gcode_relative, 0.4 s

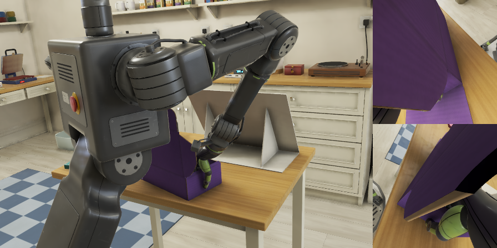R 295 56 830, 1 -3 -100, -17 98 -3, 22, tips 15 32 123, 21 69 125, 4 69 125, -12 69 121, -28 66 109. L 234 280 832, -7 0 -100, -42 91 3, 0, tips 15 -40 123, 20 -52 126, 8 -52 124, -10 -43 56, -22 -42 50. Base. Camera -259 -787 1335, 50 82 -29, 84 -54 -8

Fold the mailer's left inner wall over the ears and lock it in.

T1 G91 G1 X0.4 Y-3.1 Z-0.8 A-0.8 B-0.3 C0.1 S4.1
T1 M100 (thumb) -0.7 5.4 -1.5
T1 M100 (index) 0.4 -3.3 -0.9
T1 M100 (middle) 0.0 -1.7 -1.6
T1 M100 (ring) 0.0 -2.0 0.1
T2 G91 G1 X0.0 Y0.0 Z0.0 A0.0 B0.0 C0.0 S0.5
